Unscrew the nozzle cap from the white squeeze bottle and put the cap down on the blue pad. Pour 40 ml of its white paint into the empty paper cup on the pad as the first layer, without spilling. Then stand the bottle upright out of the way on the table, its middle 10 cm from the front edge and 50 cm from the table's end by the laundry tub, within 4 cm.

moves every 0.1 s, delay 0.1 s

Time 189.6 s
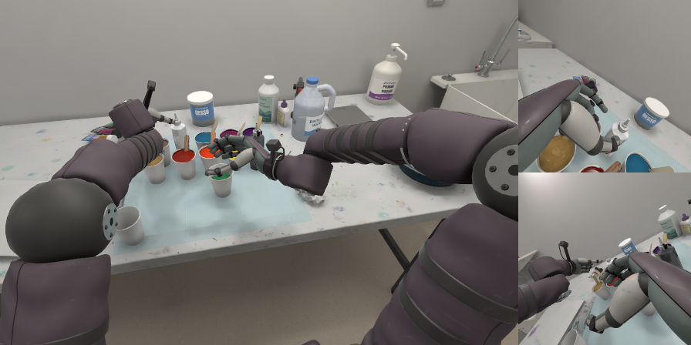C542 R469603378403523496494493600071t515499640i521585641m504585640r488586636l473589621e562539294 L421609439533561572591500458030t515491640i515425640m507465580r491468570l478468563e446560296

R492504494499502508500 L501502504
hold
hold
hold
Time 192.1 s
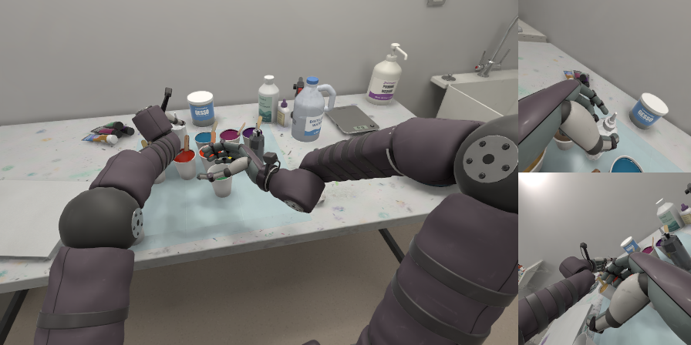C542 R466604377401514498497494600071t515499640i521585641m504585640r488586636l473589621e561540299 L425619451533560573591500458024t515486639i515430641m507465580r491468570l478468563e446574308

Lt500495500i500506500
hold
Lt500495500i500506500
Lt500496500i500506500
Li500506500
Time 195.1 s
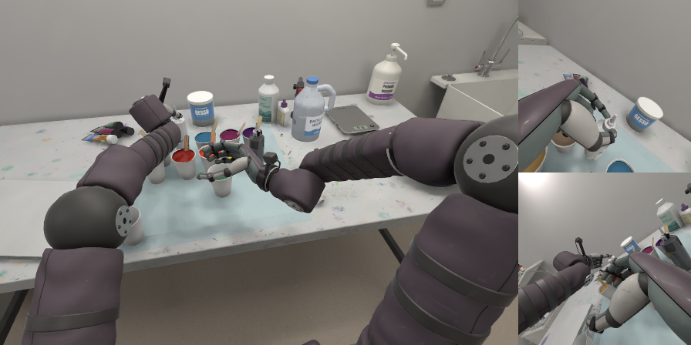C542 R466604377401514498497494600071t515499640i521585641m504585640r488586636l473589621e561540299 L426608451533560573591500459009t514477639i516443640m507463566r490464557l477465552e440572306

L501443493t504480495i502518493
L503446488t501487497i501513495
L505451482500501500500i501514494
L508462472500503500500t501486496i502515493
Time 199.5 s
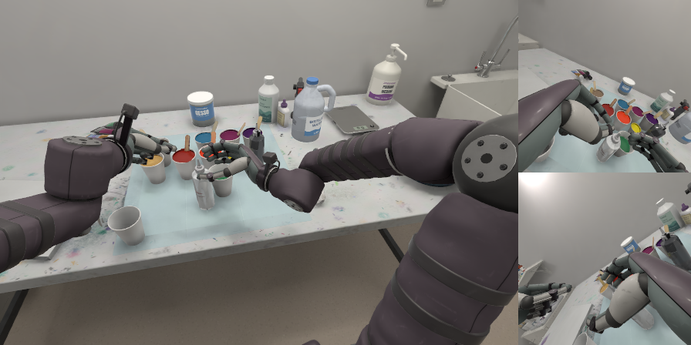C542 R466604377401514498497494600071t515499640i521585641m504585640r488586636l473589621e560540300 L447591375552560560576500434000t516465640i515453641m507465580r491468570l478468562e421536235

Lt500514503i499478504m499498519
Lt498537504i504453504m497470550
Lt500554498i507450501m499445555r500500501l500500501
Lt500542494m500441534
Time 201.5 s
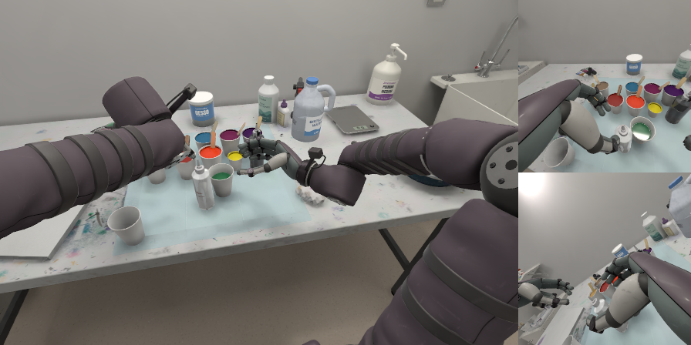C542 R489604382401514498497494600071t515499640i521585641m504585640r488586636l473589621e564540295 L452598384527592529570502429045t515489640i524428641m506429641r491468570l478468562e435536256

L511509513485503516500t500499500i500502500m500501500r501500500l500501500
L511509513485503515500t500501500i500501500
L510509511487503513500t500493499i500503499m500502499r500500499l500500499
L507507509490503511500t500499500i500501500m500500499r499500500l500500501
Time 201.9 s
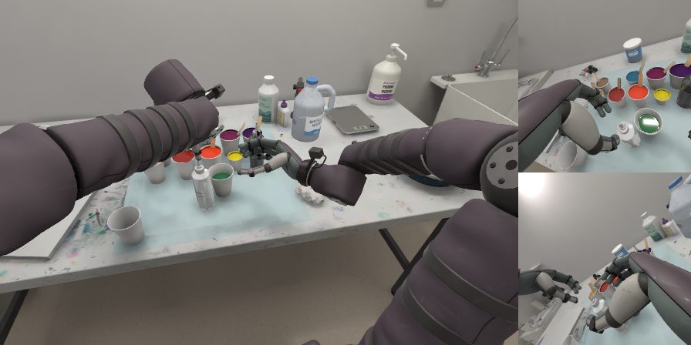C542 R489604382401514498497494600071t515499640i521585641m504585640r488586636l473589621e564540295 L456602388508599508567500426043t515489640i524431641m506431641r492468570l478469562e446542273

L504504505494517508500t500498500i500499500m500499500r500500501l500500501
L502501502497538504500r500500501
L499499499499553501500i500499500
L499498499501558500500
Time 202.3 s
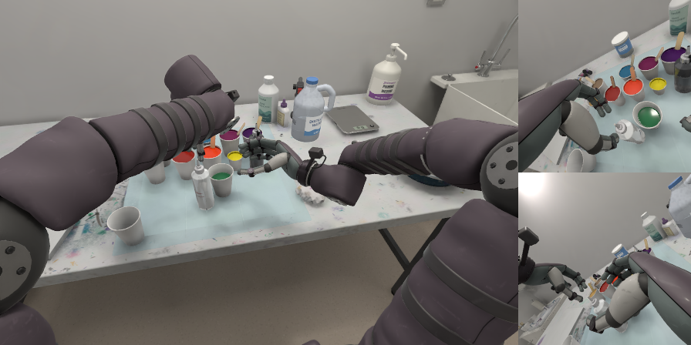C542 R489604382401514498497494600071t515499640i521585641m504585640r488586636l473589621e564540294 L457604390500600499545499411040t515486640i524430640m506431640r491468570l478469563e441543274

L499498499502558499500
L500498499502557499500
L499497499501556498500
L499497499501556498500
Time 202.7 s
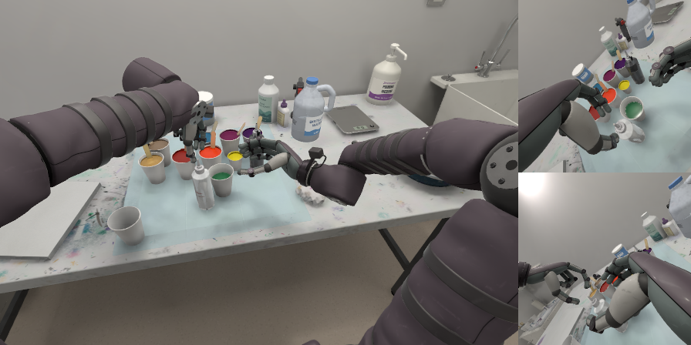C542 R489604382401514498497494600071t515499640i521585641m504585640r488586636l473589621e564540295 L457604390499600499477499403040t515486640i524431640m506431640r491468570l478469563e427546276

L499497499501558498500
L499497499501561498500
L499497499500562499500
L498499499500553498500
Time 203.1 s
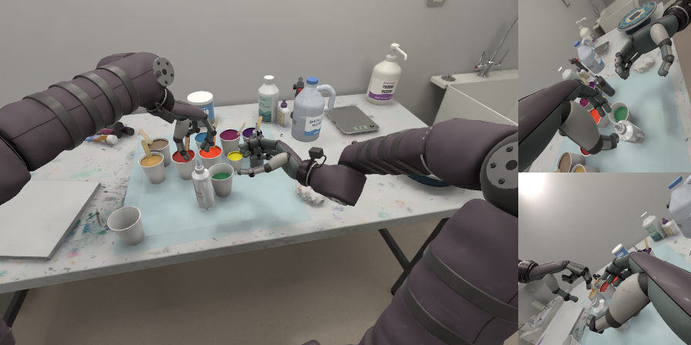C542 R489604382401514498497494600071t515499640i521585641m504585640r488586636l473589621e564540295 L457604390499600500425499433040t515486640i524431640m506431640r491468570l478469563e420555285

L498500498500538498500
L498500498500527499500e514530529
L500499498500521500500
L500499499500520500500e523527526
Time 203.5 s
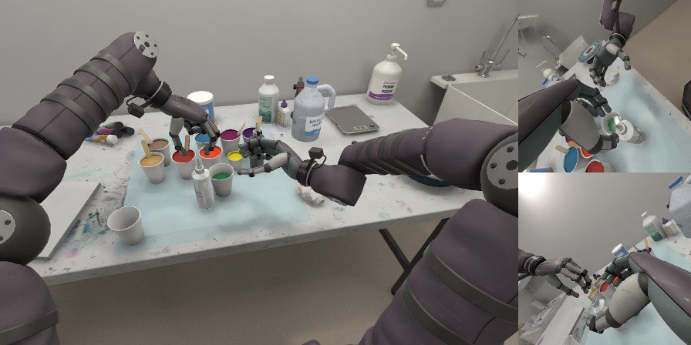C542 R489604381401514498497494600071t515499640i521585641m504585640r488586636l473589621e564540294 L457604390500600501401500484040t515486640i524431640m506431640r491468570l478469563e423570301

L499498499500519500500
L499502498499517500500
L499510497499511500500
L500519497
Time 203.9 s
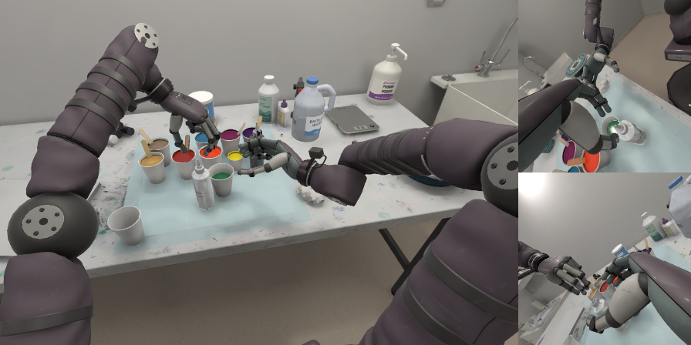C542 R489604381401514498497494600071t515499640i521585641m504585640r488586636l473589621e564540294 L457604390500600501400500506040t515486640i524431640m506431640r491468570l478469563e434578308

L498526497
L499530497
L500528498500500500500
L500522498
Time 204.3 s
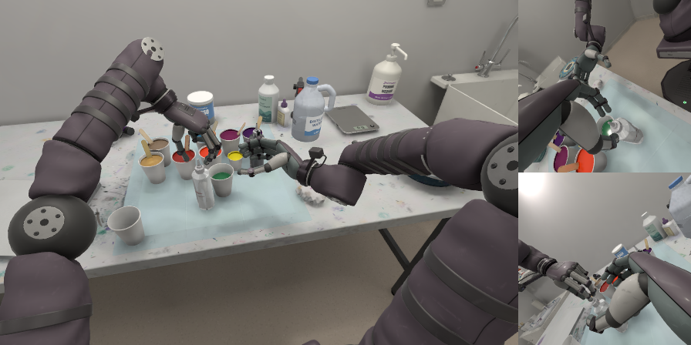C542 R489604381401514498497494600071t515499640i521585641m504585640r488586636l473589621e564540294 L457612390500600500400500508040t515486640i524431640m506431640r491468570l478469563e427578307

L500512499
hold
hold
hold
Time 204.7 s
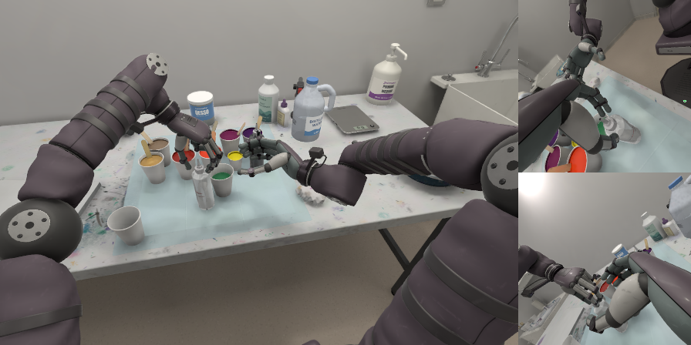C542 R489604381401514498497494600071t515499640i521585641m504585640r488586636l473589621e564540294 L457618390500600500400500509040t515486640i524431640m506431640r491468570l478469563e423578306

L499500499t500497500i500502500m500502500
L499501500t500495500l500500499
Lt501487498i499506499m500506498r500499497l500499497
L499501500t500495500i500504500m500505500r501500500l500499500
Lt500497500i500504500r500500501l500500501
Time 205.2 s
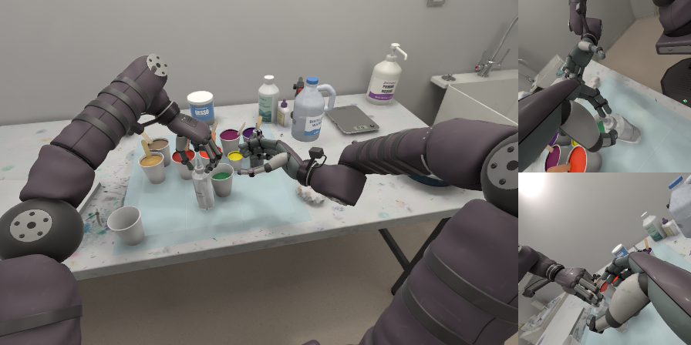C542 R489604381401514498497494600071t515499640i521585641m504585640r488586636l473589621e564540294 L457618390500600500400500509025t516476639i523436640m506436639r491467569l478468561e423579306

Lt499499501i501503501m500503501
Lt499497500i500504500m500504500
Lt500496500i500505500m500505500
Lt500498500i500501500m500501500
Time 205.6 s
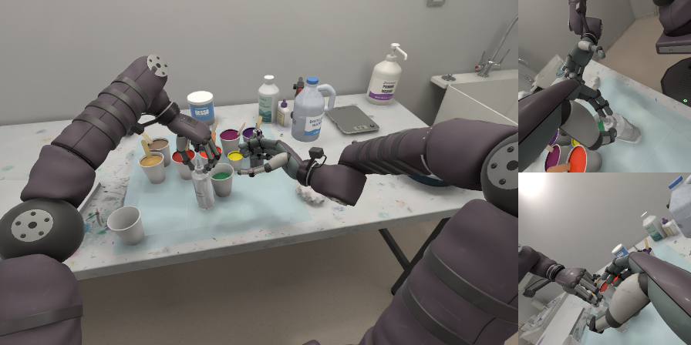C542 R489604381401514498497494600071t515499640i521585641m504585640r488586636l473589621e564540294 L457618390500600500400500509022t515476640i524439641m506440641r491468570l478468563e423579306

Lt501487497i499505498m500505498r500500498l500500498
Lt502476493i498510496m500509495r500500496l500500497
Lt503472491i498514495m500513494
Li498514495r500500496l500499497
Lt502473491i497515495m499514494r500499496l500499497
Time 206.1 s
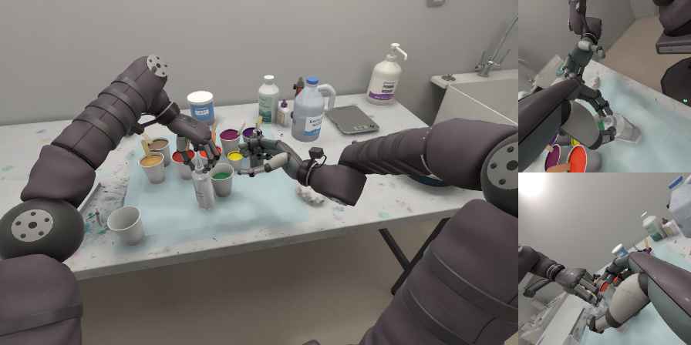C542 R489604381401514498497494600071t515499640i521585641m504585640r488586636l473589621e564540294 L457618390500600500400500509018t515473639i524440640m507440640r491467566l478468560e423579306

Ll500499497
Lr500499497l500499497
Lr500499497l500499497
L499498498
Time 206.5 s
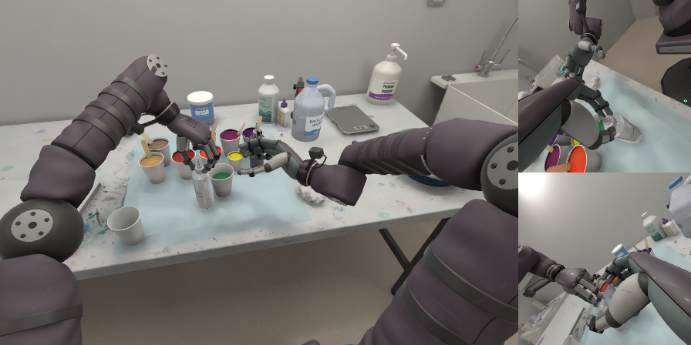C542 R489604381401514498497494600071t515499640i521585641m504585640r488586636l473589621e564540294 L457618390500600500400500509018t515474639i523440641m506441640r491466563l478467556e423579306

R497499498 L499495498r500499497l500499498
R494499498 L499491498
R488499498 L499482497
R482499499 L498475494i498515494r500498499l499499499
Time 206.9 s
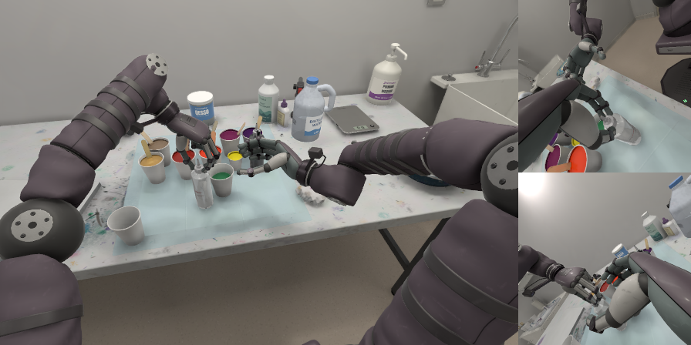C542 R488604381401514498497494600071t515499640i521585641m504585640r488586636l473589621e564540294 L457617390500600500400500509018t515473639i523440641m505441640r491465559l478466553e424578306

R475499499 L495468491
R469500499 L492465487
R466500498 L490463484
R465499498 L490463483
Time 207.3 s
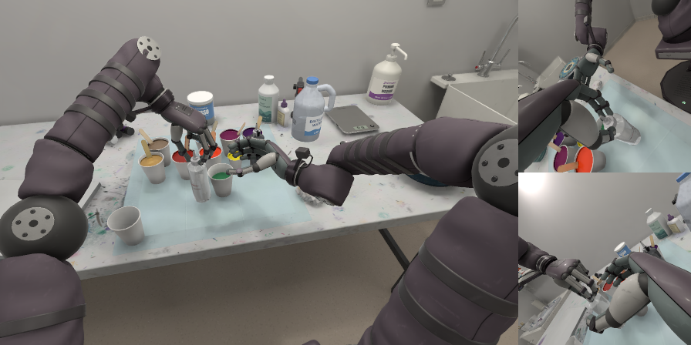C542 R479604381401514498497494600071t515499640i521585641m504585640r488586636l473589621e562540298 L455606387500600500400500508018t515473639i524440641m505441640r491463558l477465552e426574305

R470499499 L490463483
R475499499 L491465484
R482499499 L492471486
R488499499 L494479489
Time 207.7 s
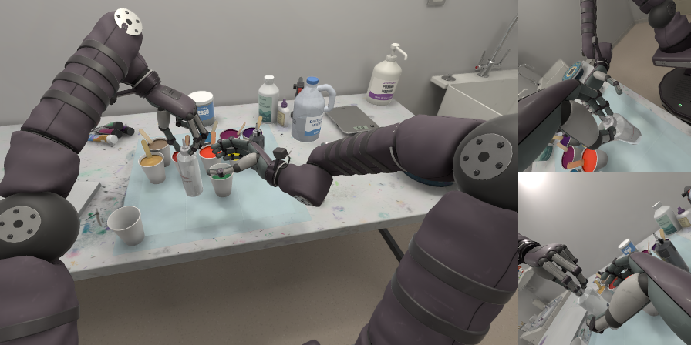C542 R469604381401514498497494600071t515499640i521585641m504585640r488586636l473589621e560541301 L452594382500600500400500508018t515473639i524440641m505441640r491463558l477465552e427570302

hold
R497499499
L500498498
hold
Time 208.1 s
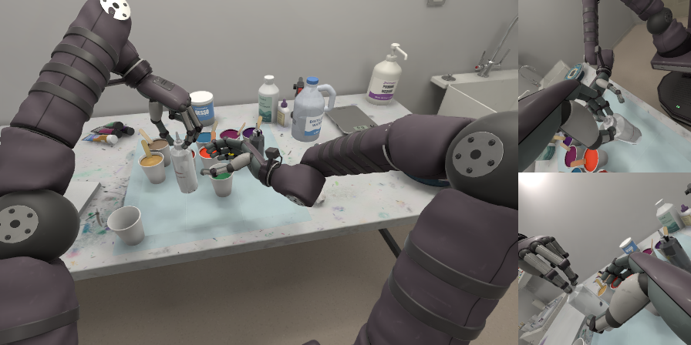C542 R467604381401514498497494600071t515499640i521585641m504585640r488586636l473589621e560541301 L451590380500600500400500508018t515473639i524440641m505441640r491463558l477465552e428569302

hold
hold
R496500498t500502500i500499500r500496500l500496500
R490500498t500510500i500495499m500497499
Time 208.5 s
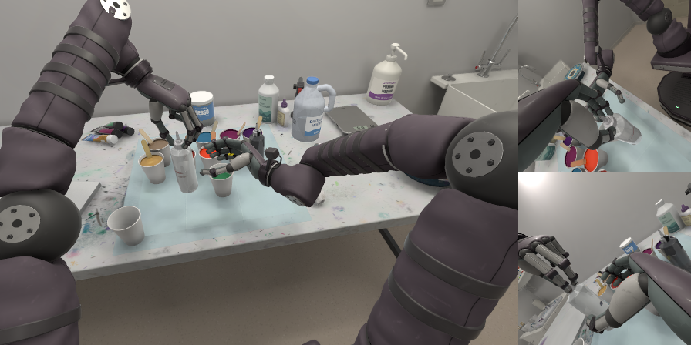C542 R467604381401514498497494600071t515499640i521585641m504585640r488586636l473589621e560541301 L451590380500600500400500508018t515473639i524440641m505441640r491463558l477465552e428569302

R481502498t500503500i500498500m500499500
R475502499t500511500i500494500m500496500l500499500
R471503499t500499500i500498500m500500501
R470503499t500507500i500494500m500497500
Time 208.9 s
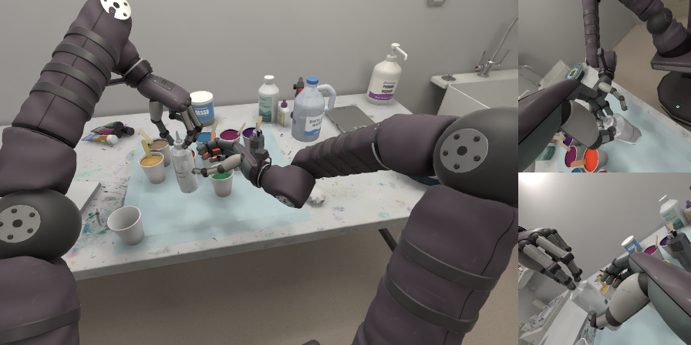C542 R459605381401514498497494600057t515508640i521579640m504582640r488582636l473585621e557542305 L451590381500600500400500508018t515473639i524440641m505441640r491463558l477465552e428569302

R476503498t500494499i500502500m500499500
R483501498
R491500499t500494500
hold
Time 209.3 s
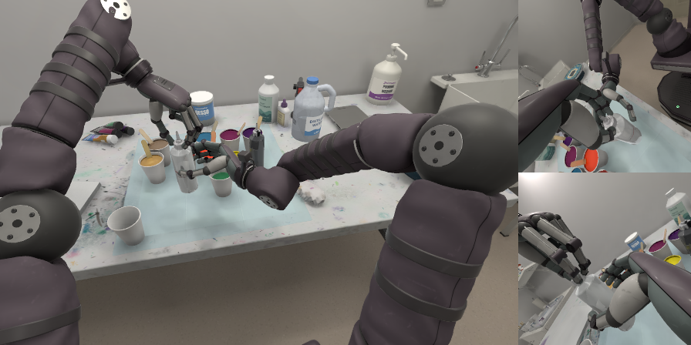C542 R452606381401514498497494600063t515503639i521581640m504581640r488582636l473585621e555543309 L451590380500600500400500508018t515473639i524440641m505441640r491463558l477465552e428569302

hold
hold
Rt500506500i500495500m500495500r500495500l500495500
hold
Ri500495500m500495500r500495500l500495500
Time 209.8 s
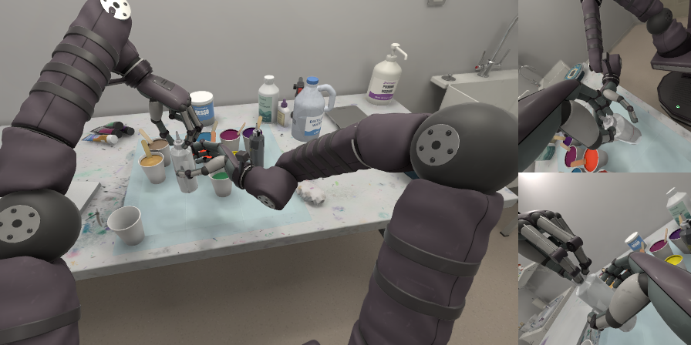C542 R452606381401514498497494600061t515504640i521580640m504580640r488581636l473584621e555543309 L451590380500600500400500508018t515473639i524440641m505441640r491463558l477465552e428569302

Ri500495500m500495500r500495500l500495500
Ri500495500m500495500r500495500l500495500
Rt500501500i500495500m500495500r500495500l500495500
Rt500503500i500495500m500495500r500495500l500495500
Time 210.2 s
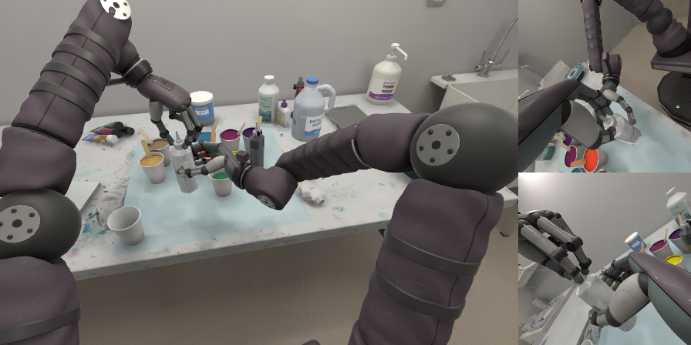C542 R452606381401514498497494600049t515508640i521572641m504572640r488573636l473576621e555543309 L451590380500600500400500508018t515473639i524440641m505441640r491463558l477465552e428569302

Rt500499500i500501500m500495500r500495500l500495500
Rt500505499i500498499m500499499r500495500l500495500
Rt500517498i500492498m500498499
Rt501528495i499486496m500495498r500496499
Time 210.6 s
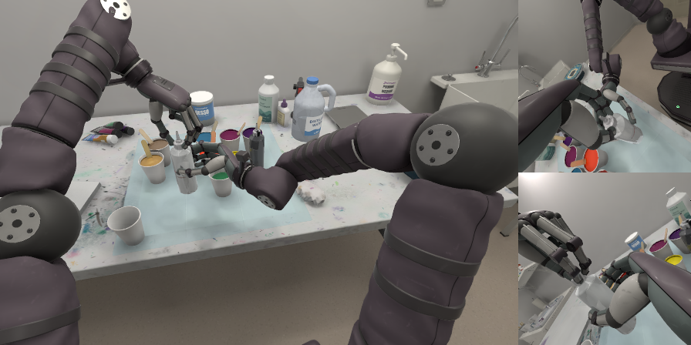C542 R452606381401514498497494600046t516509640i521571640m504570640r488568636l473569621e555543309 L451590380500600500400500508018t515473639i524440641m505441640r491463558l477465552e428569302

Rt501529495i499485496m500493498r500495498
Rt501530494i499483496m500491497l500498500
hold
Rl500498500
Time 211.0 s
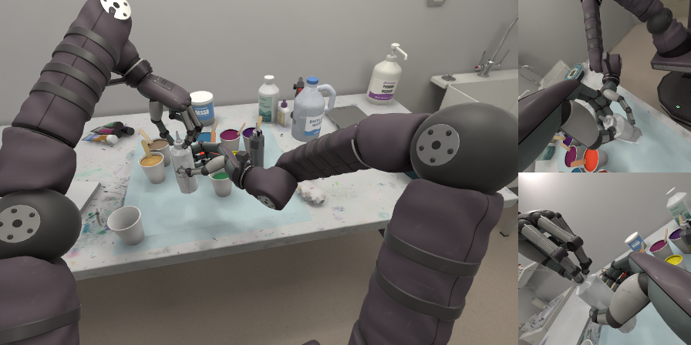C542 R452606381401514498497494600043t516511639i521569640m504569640r487567636l473567621e555543309 L451590381500600500400500508018t515473639i524440641m505441640r491463558l477465552e428569302

hold
hold
L501498498500487501500t503473491i497516494
L501498498500474501500
R499499498 L499498497500461500500
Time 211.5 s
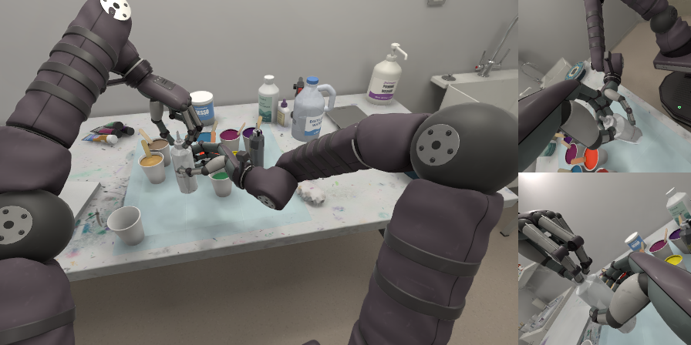C542 R452606381401513498497494600043t516511639i521569641m504569640r487567636l473566621e555543309 L451590380499600500400499496018t513473639i524441641m506440640r491463558l477465552e423566297

L499499497500455499500
L499499498501450499500t508473491i497514494
L500499499501448500500
L500499499501448500500t513473491m500515493
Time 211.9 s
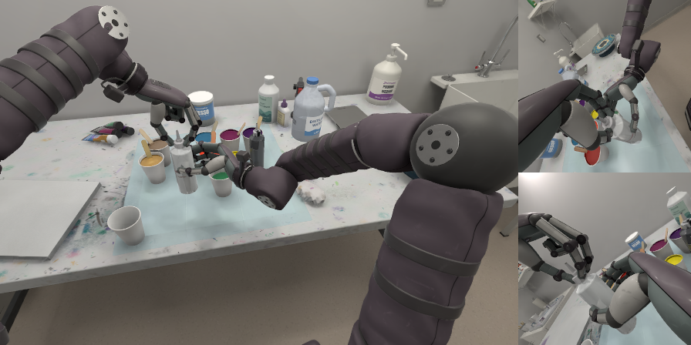C542 R452606381401514498497494600042t516512639i521570641m504569640r487567636l473566621e555543309 L451590380499600499414499449016t507473639i524444640m506439641r491463558l477465552e415557284

L500499499501448500500
L499498499501452500500t519473491i497509496m499517492
Rt499527495i500481494m501490497 L499498499501460500500t523473491
L499498500501472500500t527473491
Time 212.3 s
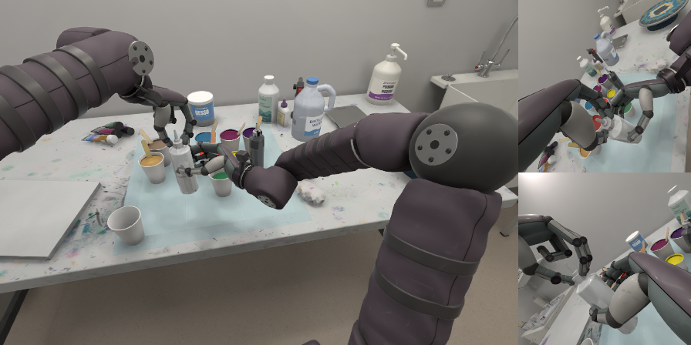C542 R451606381401514497496494600042t517513639i521571641m504570641r487568636l473566621e554543310 L451590380500600499461499408013t500471637i524448638m508438641r491463558l477465552e420544267

L499498500501484500500t528473491m498519491
hold
hold
hold
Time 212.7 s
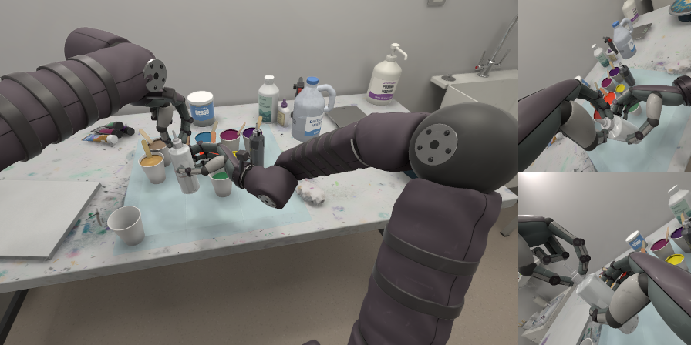C542 R452606381401514497496494600042t517513639i521571642m504570641r487568636l473566621e554543309 L451590380500600500473500404013t500471637i524448638m508439641r491463558l477465552e422542265

L500498499500491500500
L500498499500484500500i497507497m497519490
L500498499500485500500
hold
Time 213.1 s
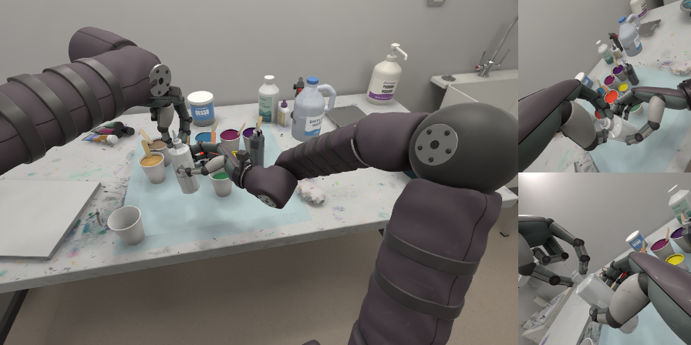C542 R452606381401514496496494600042t516513639i521571642m504570641r487568636l473566621e554543309 L451590380500600500484500401013t500471638i523447639m507439640r491463558l477465552e424541264

Rt498527495m500490496r501495499
Lt518471489i497513494m499517491
Lt503473491i498517493m500510495
Lt495475492i498518493m501507496
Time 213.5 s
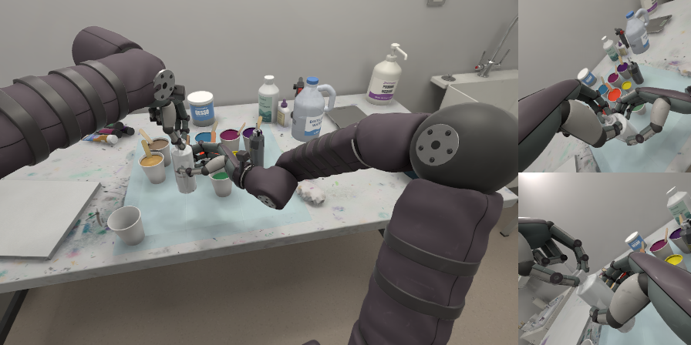C542 R452606381401514498497494600042t515511639i522569641m504569641r488568636l473566621e555543309 L450590381500600500488500401012t532471638i522440640m505448637r491463558l477465552e424541264

Lt491476492m501505497
Rt499526495i499485495m500492497 L501499498500489500500t490479494i498514495m501503498
Rt499523496i499486496m500493497 L501499498500471500500t488481495i498513496m500502499
Rt499521497i499488497m500493498 L501499498499454500500t487483495i499512495m500502499
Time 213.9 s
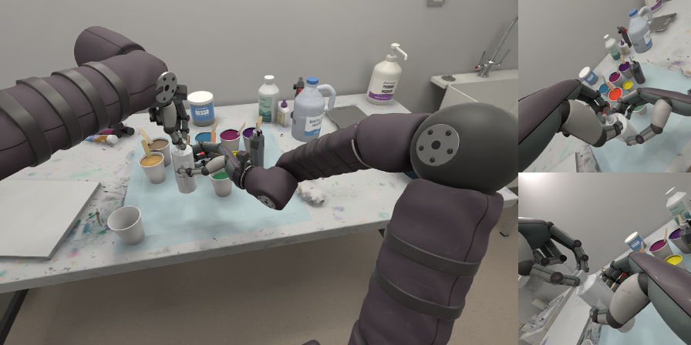C542 R452606381401514498497494600043t515511639i521569640m504569640r488568636l473566621e555543309 L450590380500600500495500400014t531472639i523440641m505447637r491463558l477465552e425541264

Rt499520497m500494498 L501499499500444500500t488483495i499513495
Rt499519497 L501500500500439501500
Ri499489497r500497499 L500500500500438501500t496482495i498511496
L499499500500437501500i498510496
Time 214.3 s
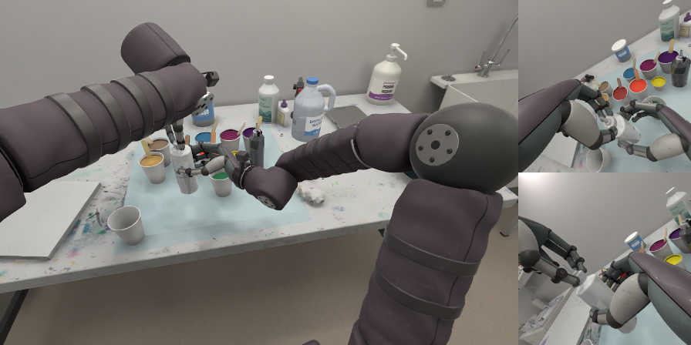C542 R452606381401514498497494600043t515511640i521570641m504569640r488567636l473566621e554543309 L451590380501600500564499423018t516475640i524441640m505441640r491463558l477465552e437541269

Rt499518498 L499499499500437501500i498509497
L499499499499438501500
L500500498499441501500t502483496
L500501498499447501500t502486496i498507497m501506497
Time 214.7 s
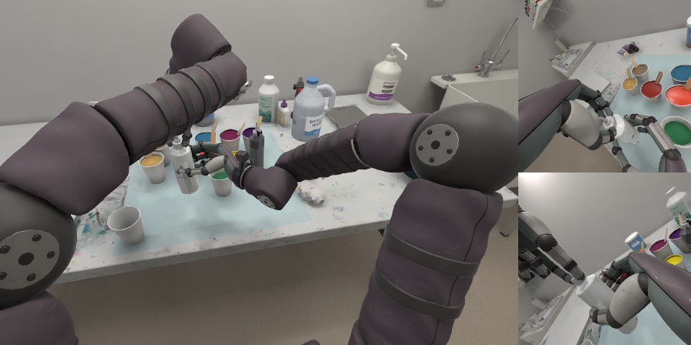C542 R452606381401514498497494600044t515511640i520570641m504569640r487567636l473566621e554543309 L451590381501600501599499486018t515475640i524441640m505441640r491463558l477465552e452550285

L500501498499463501500t501495499i499503499m500503499
Lt500501500i500499500m500499500
L499500497499493500500t500503500i500497500m499497500
Lt500504500i500495500m500495500
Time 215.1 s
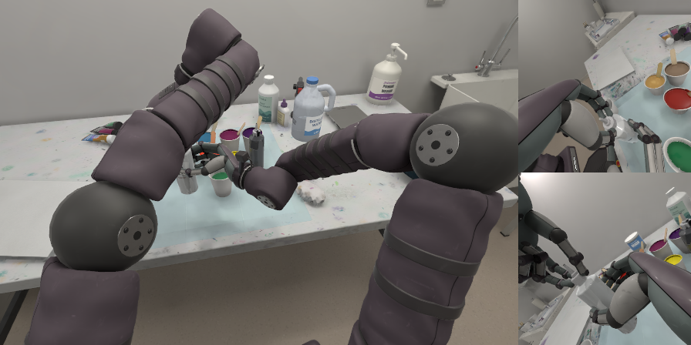C542 R452606381401514498497494600044t514510640i520569640m504569640r487567636l473566621e554543309 L451590380500600500598500518023t514477640i523440640m505439640r491463558l477465552e459559295

Lt501508500i500492500m500492500r500502505l501502504
R500499499 Lt501506500i500495500m501495501r500502506l501503507
Lt500503500m501498501r500502506l501503507
L499499499500502500500r500502506l500501505
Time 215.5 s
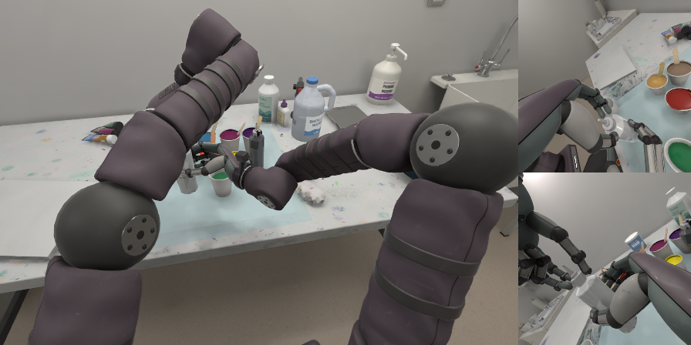C542 R452606381401514498497494600044t514510640i520569640m504568640r487567636l473566621e554543309 L451590380500600500598500519036t515484640i523433640m506432640r491465563l478467558e460559295

L499499499500517500500r500502505l500501503
L499499499501535500500r500502504l500500502
Rt502519497i500490497m501495498 L499498497501551500500
L500498497501559499500l500500501
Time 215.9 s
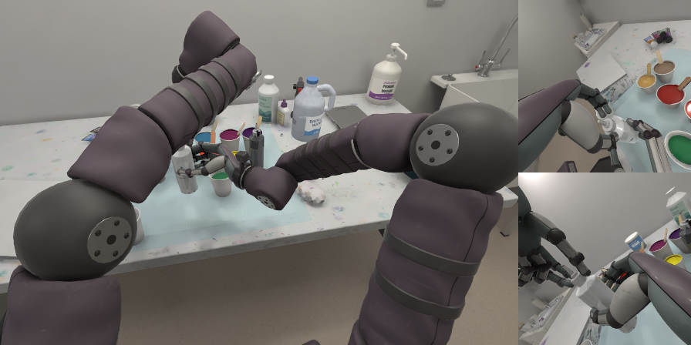C542 R452606381401514498497494600044t514510640i520569640m504568640r487567636l473566621e554543309 L450590381500600500599500486036t515484640i523433640m506433641r491468569l478468562e453550285

L501499497500563499500r500500501
L500499498501564500500
L500498498501564500500
L500498498501564499500
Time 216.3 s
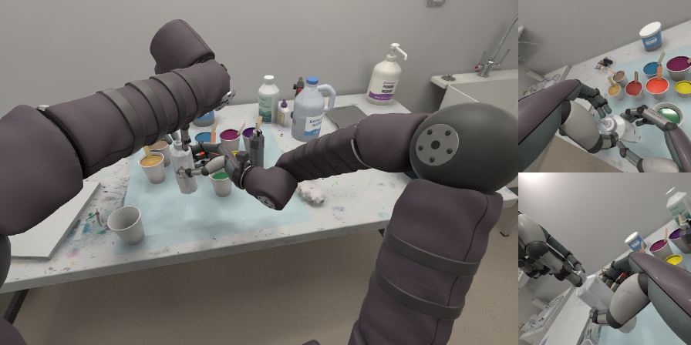C542 R452606381401514498497494600044t515510640i521569640m504569640r487567636l473566621e554543309 L450590381500600499570499428036t515484640i523433640m506433641r491468570l478468563e442542273

L500498498501563499500
L499498498502560499500
L499497499502558499500
L499497499502556499500
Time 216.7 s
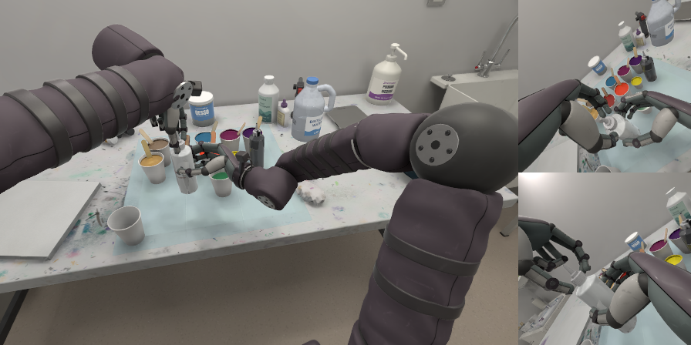C542 R452606381401514498497494600044t515510640i521569640m504569640r487567636l473566621e554543309 L451590380499600499494499400036t515484640i523433640m506433641r491468570l478468563e427540264

L500497500501557499500
L500498499501559498500
L500498499500562498500
L499498499500564498500
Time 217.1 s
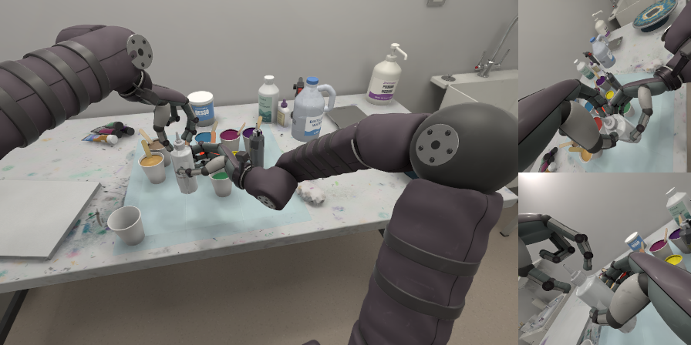C542 R452606381401514498497494600044t515510640i521569640m504569640r487567636l473566621e554543309 L451590380498600500438499421036t515484640i523433640m506433641r491468570l478468563e420545270

L499498499500563498500e499548564
L498499499500550498500
L498500499500535499500e511535543
L498500498499524500500
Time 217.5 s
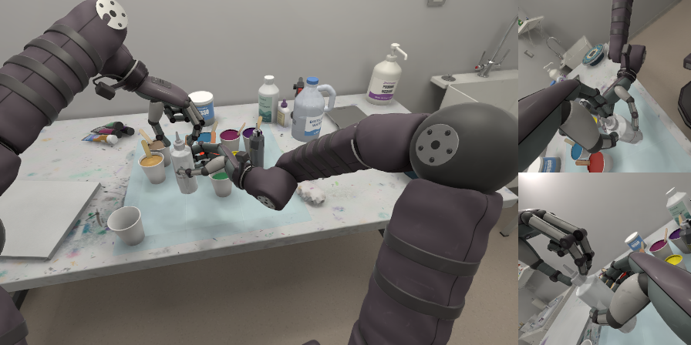C542 R452607381401514498497494600044t515510640i521569640m504569640r487567636l473566621e555543309 L451590380500600501402500478036t515484640i523433640m506433641r491468570l478468563e418559288

L500500498499520500500e518525529
L500500499499519500500
L500499499500519500500e532523527
L500500498500517500500
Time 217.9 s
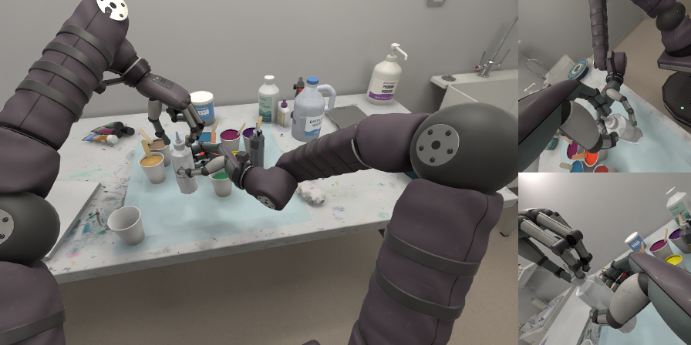C542 R452606381401514498497494600044t515510640i521569640m504569640r487567636l473566621e555543309 L451589381500600501400500506036t515484640i523433640m506433641r491468570l478468563e427569301

Rt502519498m500495499 L499502497e527514516
Le514507508
Le502503502
Lt500495500i500504500m500505500e501500501
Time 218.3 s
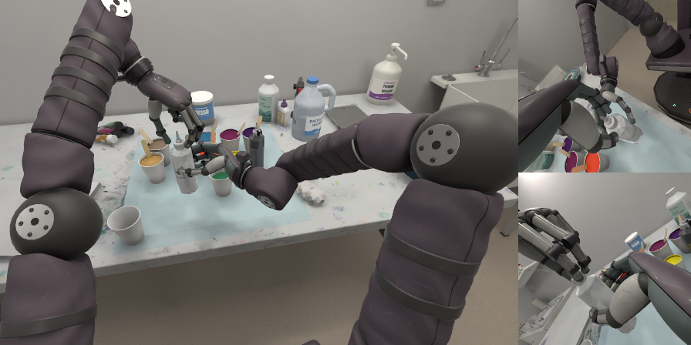C542 R452606381401514498497494600044t515510640i521569640m504568640r487567636l473566621e555543309 L451590380500600500401500515036t515484640i523433640m506433641r491468570l478468563e433572305

L500499498e501501501
Lt500495500i500504500m500505500e500501501
Lt500495500i500504500m500505500
Li500504500m500505500
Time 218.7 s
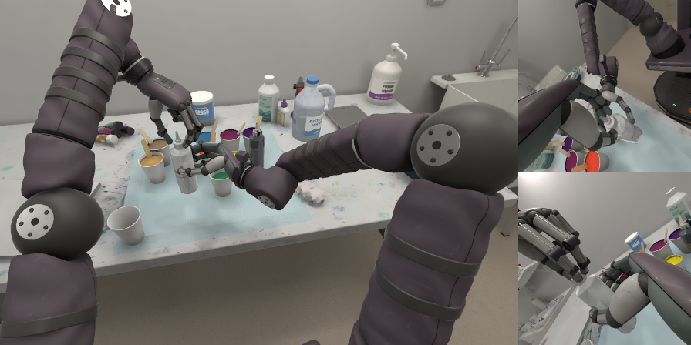C542 R452606381401514498497494600044t516510640i521569640m504568640r487567636l473566621e555543309 L451589380500600500401500515024t515478640i523438640m506439641r491468570l478468563e433573305

Lt500496500i500505500m500506500
Lt500496499i500501500m500502499
Lt501489497i499503498m500504497r500499497l500499497
Lt501483495i499506497m500507496r500500496
